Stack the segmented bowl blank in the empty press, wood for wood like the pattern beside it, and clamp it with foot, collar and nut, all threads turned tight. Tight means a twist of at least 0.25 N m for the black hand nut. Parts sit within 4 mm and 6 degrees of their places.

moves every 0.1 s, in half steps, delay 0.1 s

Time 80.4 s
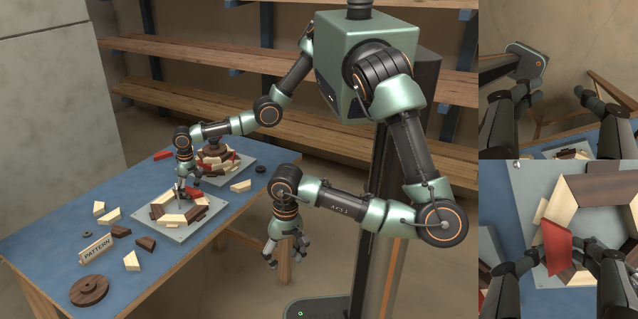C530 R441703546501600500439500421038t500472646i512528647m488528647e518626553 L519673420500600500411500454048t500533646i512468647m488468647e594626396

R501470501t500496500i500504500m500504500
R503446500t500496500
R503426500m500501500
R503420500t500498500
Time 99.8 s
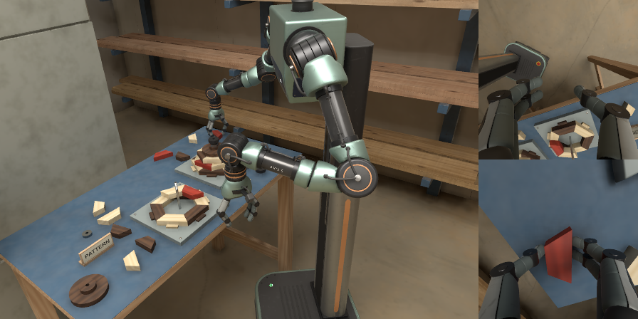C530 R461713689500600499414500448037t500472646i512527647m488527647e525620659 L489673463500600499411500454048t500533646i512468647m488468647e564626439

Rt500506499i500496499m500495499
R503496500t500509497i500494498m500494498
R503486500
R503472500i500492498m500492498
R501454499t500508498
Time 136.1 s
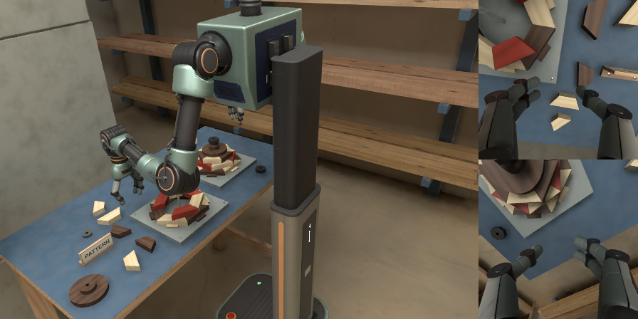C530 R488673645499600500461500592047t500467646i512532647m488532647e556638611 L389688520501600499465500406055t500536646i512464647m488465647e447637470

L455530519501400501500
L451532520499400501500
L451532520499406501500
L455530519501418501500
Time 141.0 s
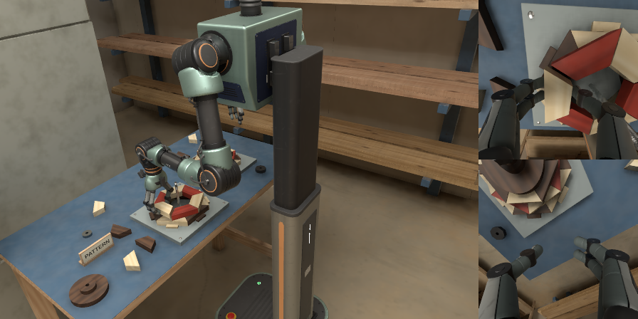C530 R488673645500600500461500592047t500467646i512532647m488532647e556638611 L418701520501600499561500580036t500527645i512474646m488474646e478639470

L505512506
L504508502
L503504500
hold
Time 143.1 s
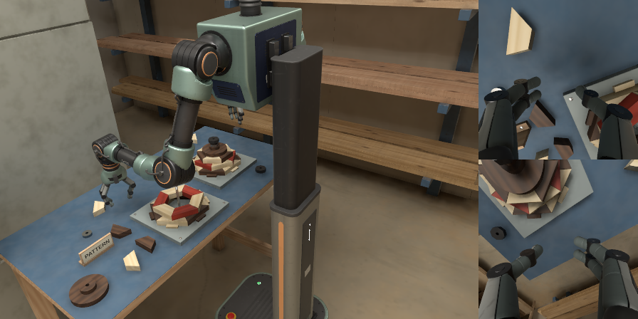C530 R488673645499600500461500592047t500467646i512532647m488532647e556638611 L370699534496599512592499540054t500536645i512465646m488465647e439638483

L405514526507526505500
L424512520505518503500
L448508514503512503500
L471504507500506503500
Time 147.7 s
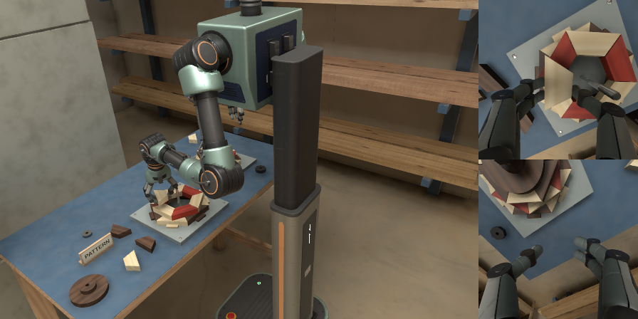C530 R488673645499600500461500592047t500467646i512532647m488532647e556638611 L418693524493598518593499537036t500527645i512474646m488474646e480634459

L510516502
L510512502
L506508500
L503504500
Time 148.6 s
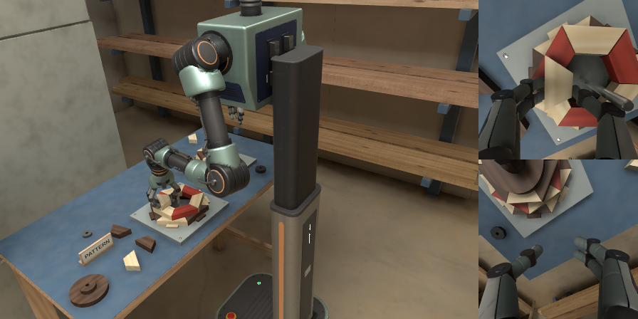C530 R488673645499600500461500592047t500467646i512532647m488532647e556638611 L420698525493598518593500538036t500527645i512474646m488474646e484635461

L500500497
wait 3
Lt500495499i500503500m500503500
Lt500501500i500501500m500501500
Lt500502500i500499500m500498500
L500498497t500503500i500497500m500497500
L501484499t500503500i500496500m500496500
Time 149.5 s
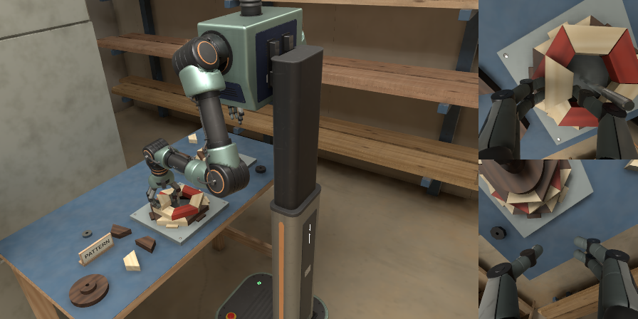C530 R488673645499600500461500592047t500467646i512532647m488532647e556638611 L420698524493598518593500538039t500529646i512472647m488473646e483635461

L500468497t500503500i500496500m500496500
L498460483497496500500t500503500
L496464463495490497500m500498500
L490486434486476491500i500499500
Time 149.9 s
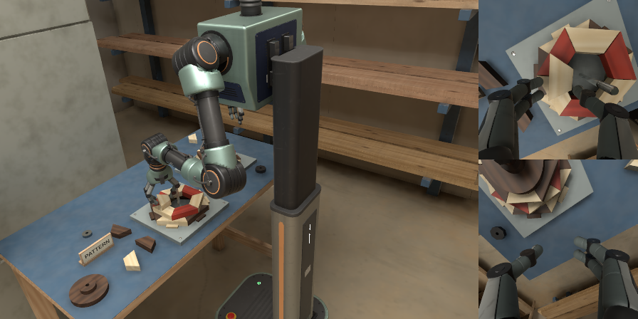C530 R488673645499600500461500592047t500467646i512532647m488532647e556638611 L419690519493599514590500543047t500533646i512469647m488469646e479632454

L481514413477462486500t500504500i500496500m500496500
L470534403473454481500m500496500
L461540406473450479500m500496500
L458538417477456480500i500498500
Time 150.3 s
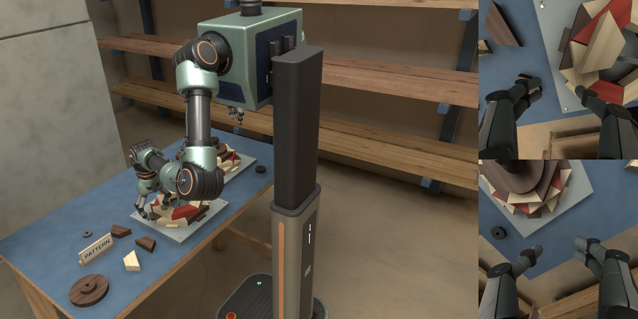C530 R488673645499600500461500592047t500467646i512532647m488532647e556638611 L413696500504600496573499568053t500536646i512466647m488466646e463625443

L461532435484468485500
L473522457491482490500
L484512474496490496500
L494504487
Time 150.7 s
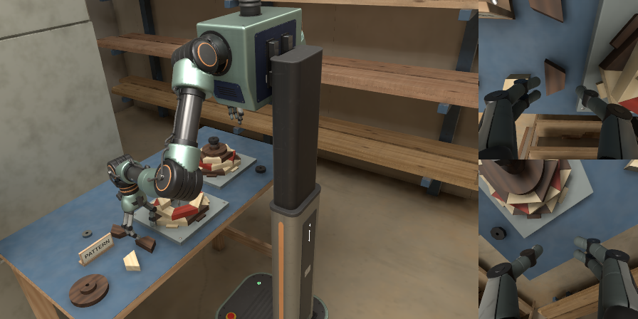C530 R488673645500600500461500592047t500467646i512532647m488532647e556638611 L407702490514598490560500580054t500536646i512465647m488465646e454623442

hold
hold
L501498501500500500500
hold
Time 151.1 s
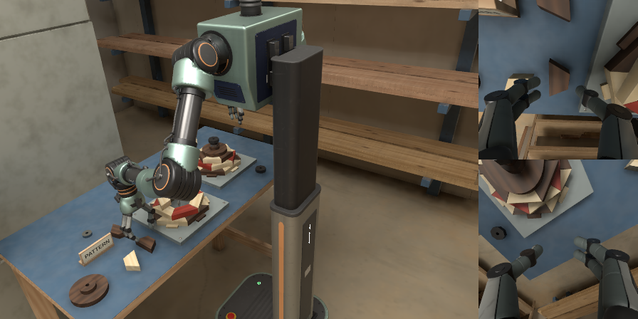C530 R488673645500600500461500592047t500467646i512532647m488532647e556638611 L406702489514599490560500580054t500536646i512465647m488465646e453623442

hold
hold
hold
L504498499
hold
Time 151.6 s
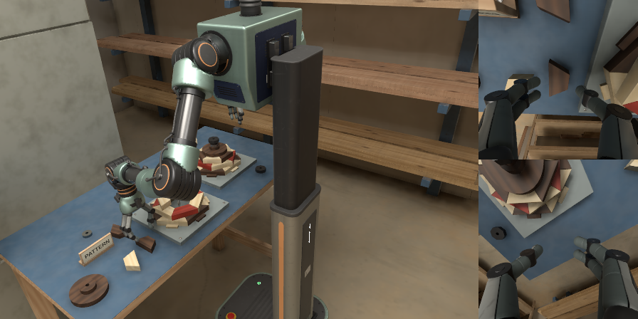C530 R488673645500600500461500592047t500467646i512532647m488532647e556638611 L407702489514598490560500580054t500536646i512465647m488465646e453623442

L503498500
hold
hold
L503512500
L503528500499500501500
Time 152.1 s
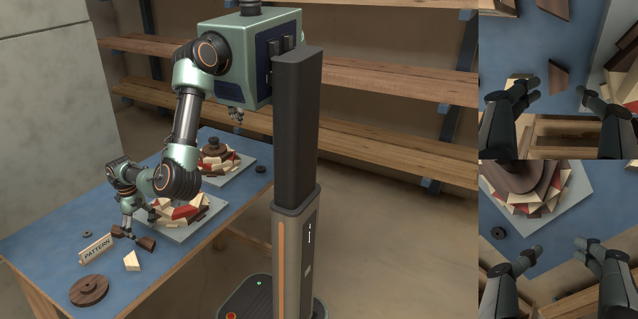C530 R488673645500600500461500592047t500467646i512532647m488532647e556638611 L407703489514598490560500580054t500536646i512465647m488465646e454624443

L503540500
L501544501t500496500i500504500m500504500
L501534501500502500500t500492500i500507500m500507500
L503520500t500496500i500503500m500503500
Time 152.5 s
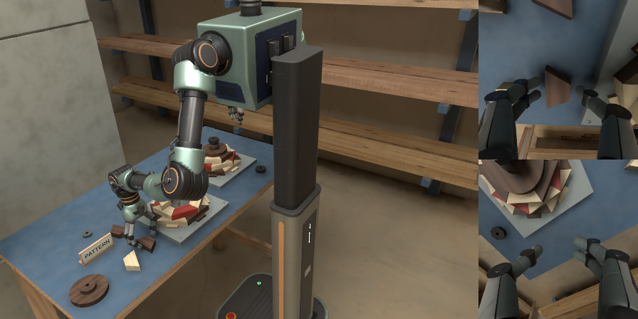C530 R488673645499600500461500592047t500467646i512532647m488532647e556638611 L407712490514598489560500580048t500533646i512468647m488467647e457629449

Lt500497500i500503500m500502500
Lt500495500i500505500m500505500
L501498499
Li500505500m500505500
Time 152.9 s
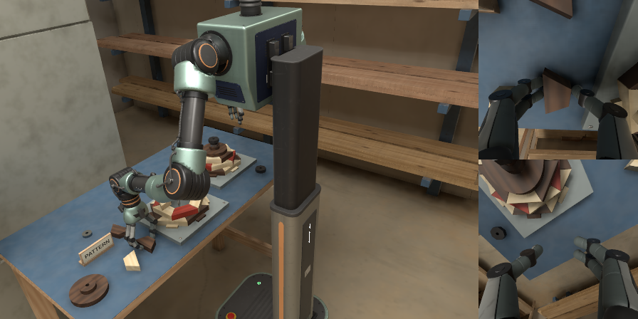C530 R488673645500600500461500592047t500467646i512532647m488532647e556638611 L407713490514598489561500580038t500528646i512472647m488472647e458630449

Li500501500m500501500
Lt500495498i500503499m500503499
L503496500t500491497i500506498m500505498
L504482499500498500500
L508460503500494500500t500491498i500507499m500507499
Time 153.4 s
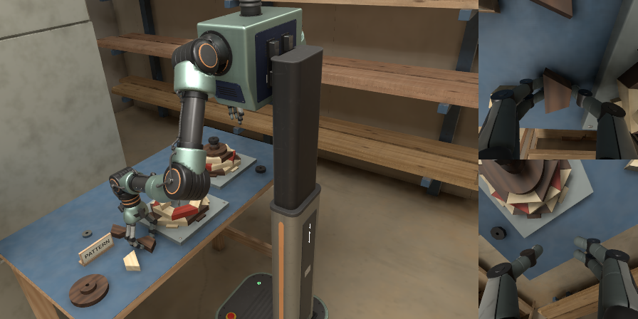C530 R488673645500600500461500592047t500467646i512532647m488532647e556638611 L407712490514598489560500580036t500526645i512473646m488473646e458629448

L529436517500482500500
L552420537501466499500
L564424563501454499500i500507498
L569440586500448500500
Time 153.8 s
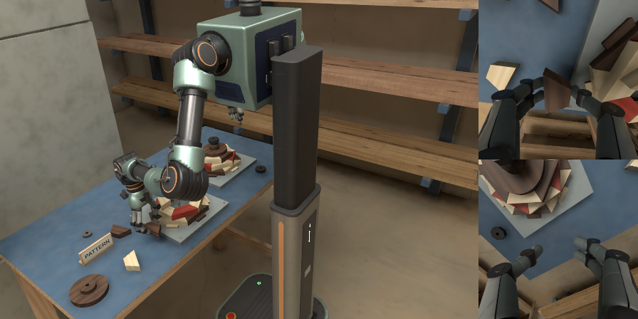C530 R488673645500600500461500592047t500467646i512532647m488532647e556638611 L416696498516599493540500592036t500526645i512473647m488473647e460626444

L556464592500454500500
L541478584500464500500
L526488562500478500500
L516494536499490499500
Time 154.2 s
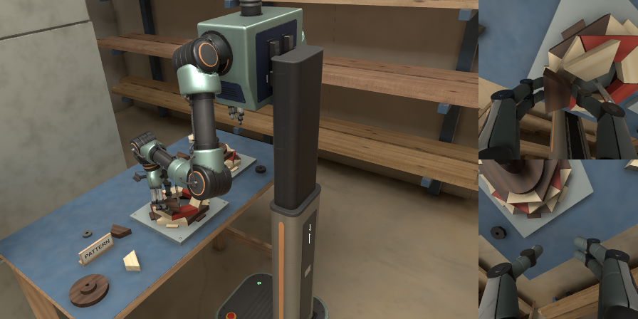C530 R488673645499600500461500592047t500467646i512532647m488532647e556638611 L426691516517599497514500599036t500526645i512473646m488473647e474637462

L508498515501496499500
hold
hold
hold
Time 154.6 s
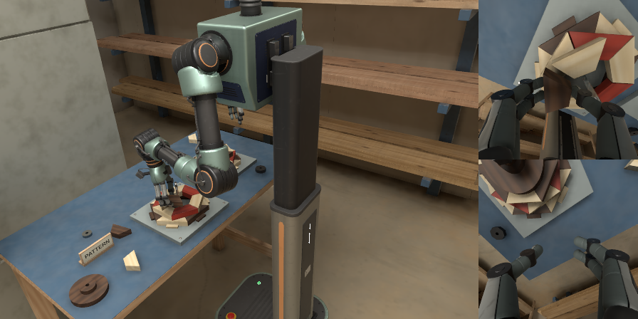C530 R488673645500600500461500592047t500467646i512532647m488532647e556638611 L427691518517598498512500599036t500526645i512473646m488473647e475638465

hold
L500508500499500499500
L497518500499500496500
L499520501499502496500
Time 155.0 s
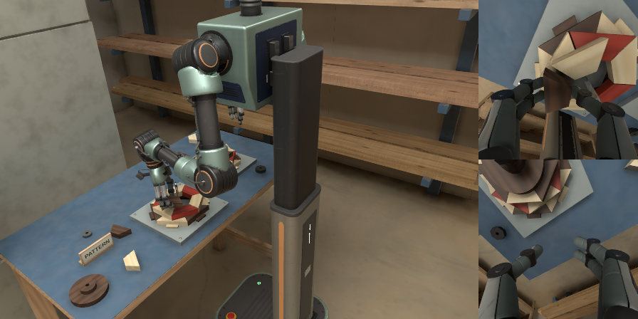C530 R488673645499600500461500592047t500467646i512532647m488532647e556638611 L427693518519598498512500599036t500526645i512473646m488473647e475638466

L501520504
L502516509
L503514506
L503508503
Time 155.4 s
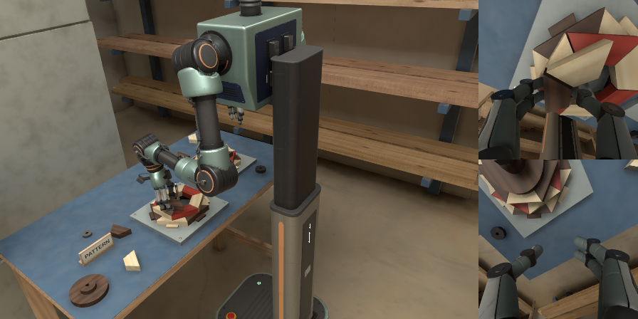C530 R488673645500600500461500592047t500467646i512532647m488532647e556638611 L426697519520598497513500599036t500526645i512473646m488473647e476639470

L503504500
L501502499
hold
hold
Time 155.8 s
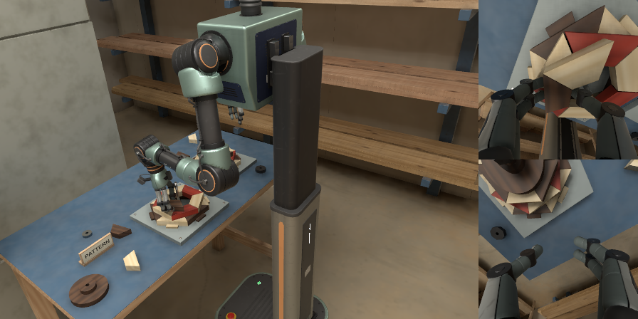C530 R488673645499600500461500592047t500467646i512532647m488532647e556638611 L427698519520598497513500599036t500526645i512473646m488473647e476639470

Lt500496499i500503499m500503499
Lt500499500i500500501m500500501
Lt500501500i500498500m500498500
L501496499t500503500i500497500m500497500
L501486499t500504500i500496500m500496500
L500468497t500504500i500496500m500496500
L501442486t500504500i500498500
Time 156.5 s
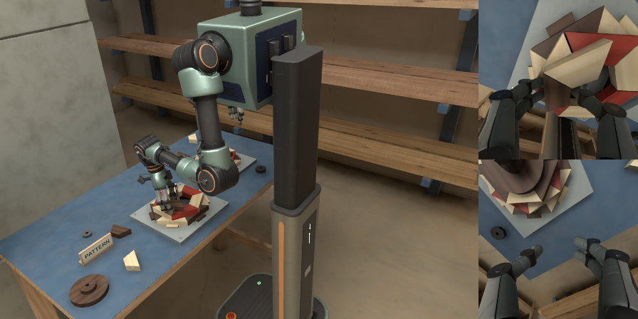C530 R488673645499600500461500592047t500467646i512532647m488532647e556638611 L427695520520598497513500599043t500530646i512470647m488470647e476639469

L504424475
L508424466
L508434464501498499500
L506456471
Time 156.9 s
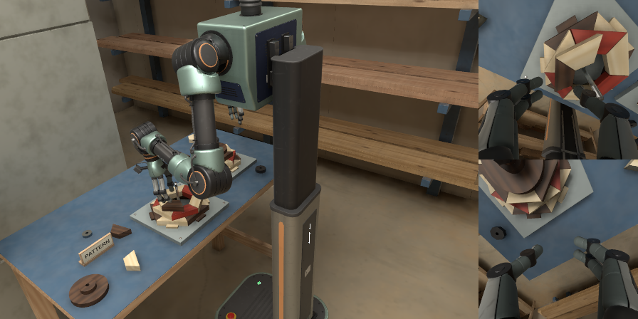C530 R488673645499600500461500592047t500467646i512532647m488532647e556638611 L427680514519598497513500599048t500533646i512469647m488468647e467633455

L504472480
L503486492
hold
hold
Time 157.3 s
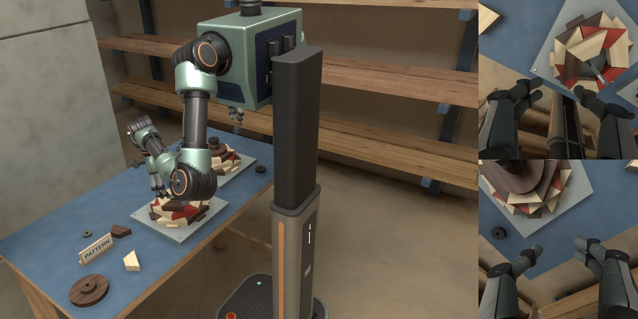C530 R488673645500600500461500592047t500467646i512532647m488532647e556638611 L428675510520598498512500599048t500533646i512469647m488468647e462629448

hold
B500500499
B499501493
B497502482
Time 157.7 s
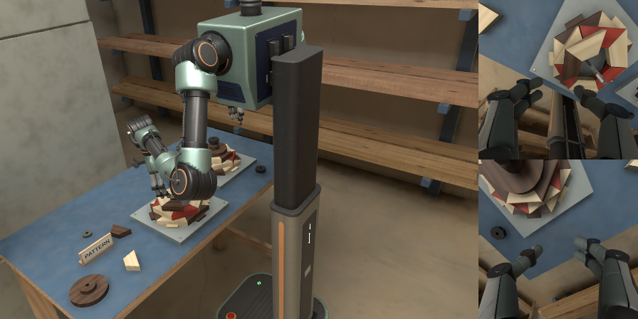C530 R488673645500600500461500592047t500467646i512532647m488532647e557638611 L428675511520598498512500599048t500533646i512469647m488468647e462629448

B495502468
B494503456
B493505445
B491506437
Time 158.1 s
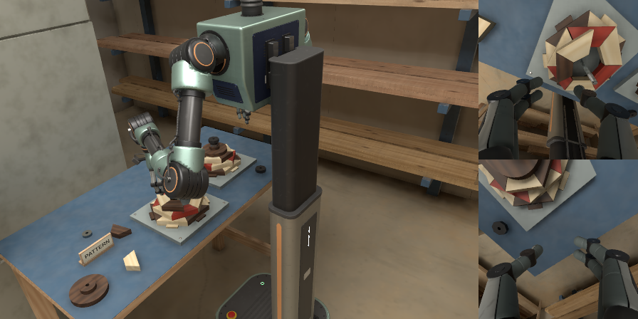C530 R502673645500600500471500596047t500467646i512532647m488532647e568638602 L427675518520598496523500597048t500533646i512469647m488468647e453629453

B490506430
B490506427
B490506425
B490506427
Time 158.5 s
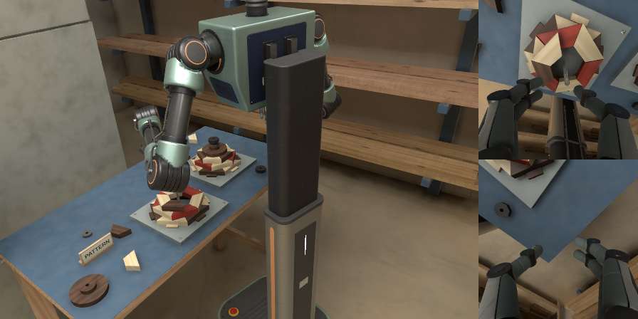C530 R528673641499600500492500600047t500467646i512532647m488532647e584638585 L428675533518598492543500590048t500533646i512469647m488468647e439629464

B490506431
B491506436
B492505446
B494504454
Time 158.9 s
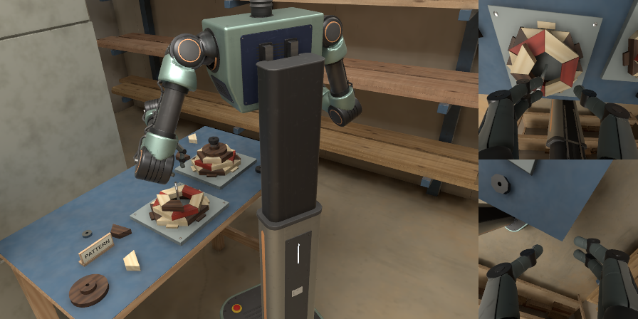C530 R552673631499600500513500599047t500467646i512532647m488532647e594638566 L432675546516598488561500580048t500533646i512469647m488468647e429629476

B495502467
B497501480
hold
hold
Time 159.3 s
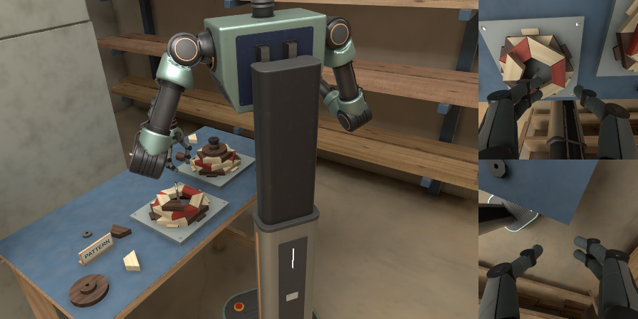C530 R562673626499600500521500598047t500467646i512532647m488532647e597638559 L434675552515598487567500574048t500533646i512469647m488468647e426629481

hold
hold
hold
hold
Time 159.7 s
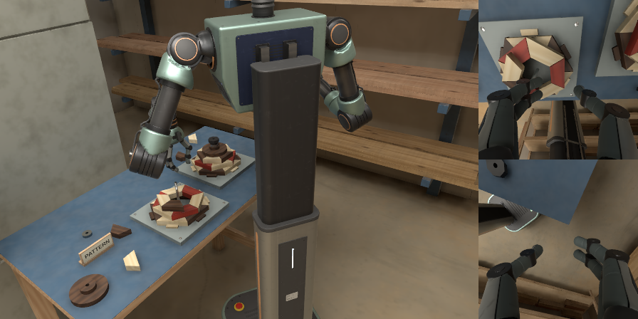C530 R561673626499600500521500598047t500467646i512532647m488532647e597638559 L434675552515598487567500574048t500533646i512469647m488468647e426629481

L497512505500506500500t500504500i500496500m500497500
L489528518500514500500
L481544536501536501500t500503500
L476556554501558501500
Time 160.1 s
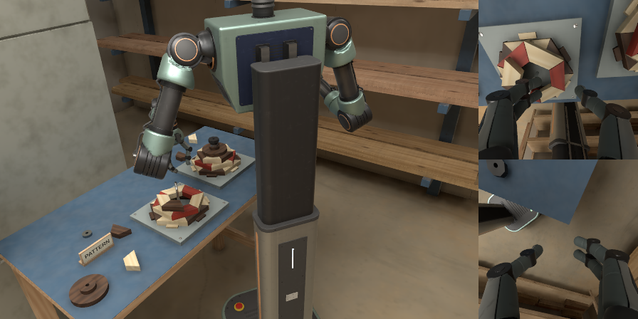C530 R561672626499600500521500598047t500467646i512532647m488532647e597638559 L432680555514598486574500568053t500536646i512466647m488466647e433635487

L481550563501570501500
L486540566501574501500
L486534569501580501500
L488528570501588501500
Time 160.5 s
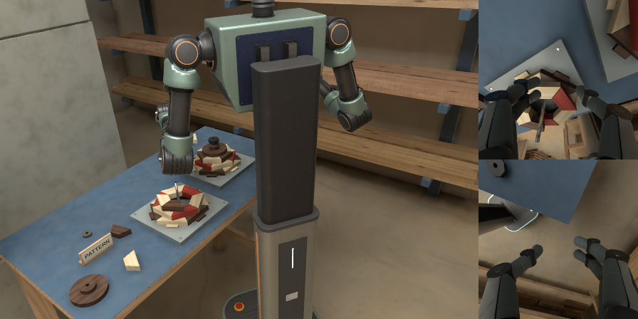C530 R561673626500600500521500598047t500467646i512532647m488532647e597638559 L428690569505598481598499521054t500536646i512465647m488465647e447642506

L490524573501594501500
L490520576501598501500
L492516575503598500500
L492512575503598500500
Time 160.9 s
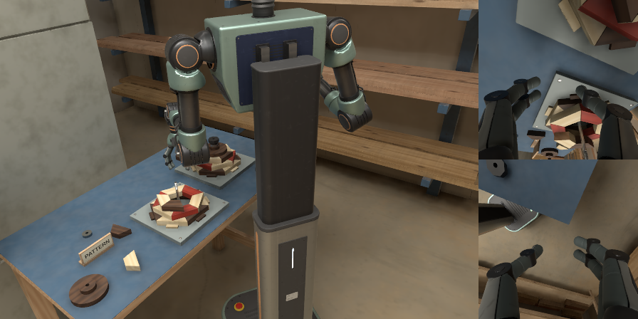C530 R561673626499600500521500598047t500467646i512532647m488532647e597638559 L426696586491598483588499453054t500536646i512465647m488465647e456643522

L492512575503598500500
L492510575503600500500
L491508577501600499500
L490508582500598500500
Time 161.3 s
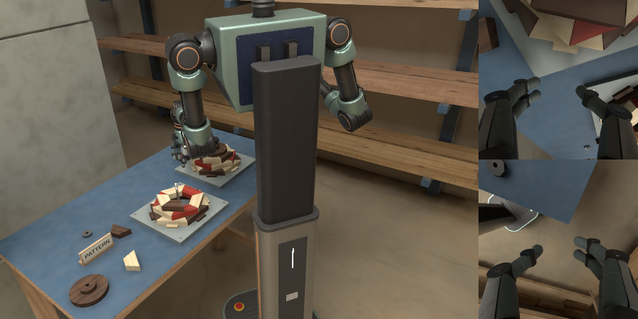C530 R562673626499600500521500598047t500467646i512532647m488532647e597638559 L424699603483598494532500405054t500536646i512465647m488465647e458642532

L490508584500594500500
L491506589501592499500
L491504586501582499500
L490504576501564499500
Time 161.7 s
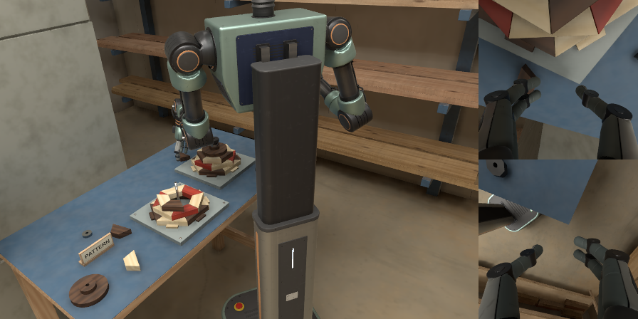C530 R562673626499600500521500598047t500467646i512532647m488532647e597638559 L422701623484598506463499407054t500536646i512465647m488465647e453638545

L491502556501544499500
L494500538501528501500
L496500520501514501500
L500498506501506499500
